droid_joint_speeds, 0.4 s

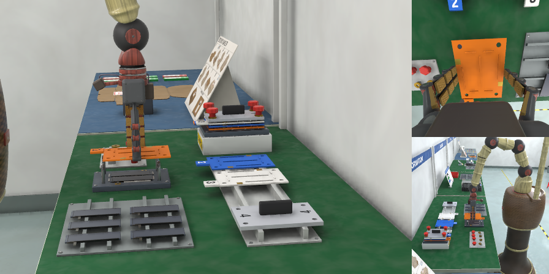R joints -6 25 46 95 0 14 7, 494 46 881, 0 0 -100, -1 -100 0, 115. Torso joints 385. Base. Camera 469 -1563 1277, 12 97 -22, 99 -12 -2

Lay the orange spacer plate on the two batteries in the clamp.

[-0.05, 0.00, 0.03, 0.02, 0.01, -0.06, 0.04, 0.20, 0.000, 0.000, 0.000, 0.000]
